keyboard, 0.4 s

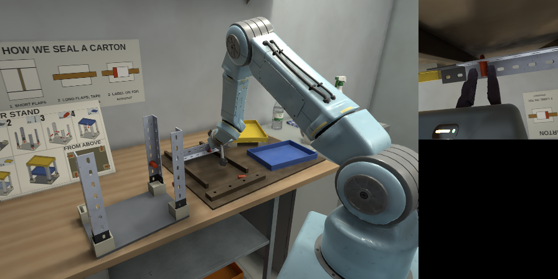R -5 428 957, -40 68 61, -83 1 -56, 20. Base. Camera 480, 0 38 93, 100 1 0

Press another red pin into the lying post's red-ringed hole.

> r11 s6
